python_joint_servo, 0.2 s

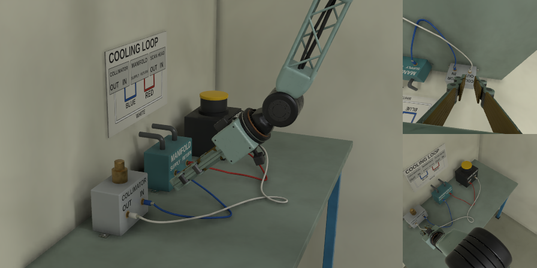R joints 4 37 122 -7 -27 3, 919 -46 184, 75 0 -66, 0 100 0, 28. Torso joints 166. Base. Camera 357 1280 787, 34 -88 -32, -93 -36 1
arm.servo_j([0.071, 0.639, 2.125, -0.115, -0.467, 0.053])
arm.gripper.move(0.028)
torso.move(0.166)
base.move(0.000, 0.000, 0.000)

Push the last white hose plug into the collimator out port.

arm.servo_j([0.071, 0.617, 2.139, -0.119, -0.445, 0.056])
